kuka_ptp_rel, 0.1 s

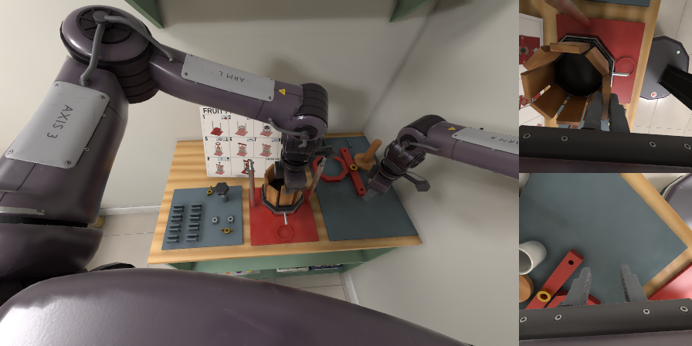R joints 97 42 -124 80 -61 9 69, 538 -300 129, 0 0 -100, -87 49 0, 40. L joints 106 9 -110 98 -71 13 103, 435 -12 234, 0 0 -100, -97 -26 0, 9. Torso joints 828. Base. Head 11 54. Camera 129 12 729, 57 11 -82, 19 -98 0

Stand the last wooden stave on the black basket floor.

L: PTP_REL {A1 -0.23, A2 -0.04, A3 -0.08, A4 0.09, A5 0.12, A6 -0.27, A7 0.13}
L: GRIP(0.0)
